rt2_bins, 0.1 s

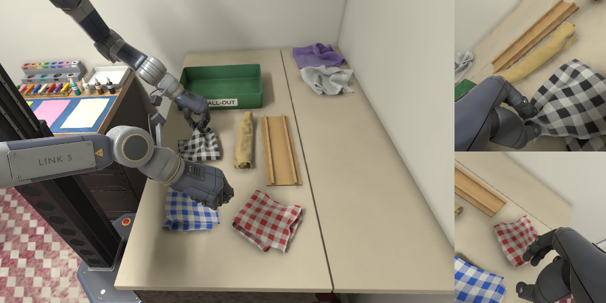R 512 -251 127, -1 10 -99, 100 6 -1, 32, tips 15 23 125, 24 70 126, 6 70 125, -10 41 66, -22 40 59. L 438 105 42, 1 0 -100, -100 2 -1, 0, tips 14 -34 125, 23 -48 125, 6 -50 125, -10 -43 56, -22 -42 51. Base. Camera 602 -631 641, -8 71 -70, 100 4 -7

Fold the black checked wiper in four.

0 128 128 128 128 128 128 170 128 128 128 128 128 128 128 128 128 128 128 128 128 128 128 127 127 130 128 128 130 255 128 128 128 128 128 128 128 128 128 128 128 128 128 128 128 128 128 128
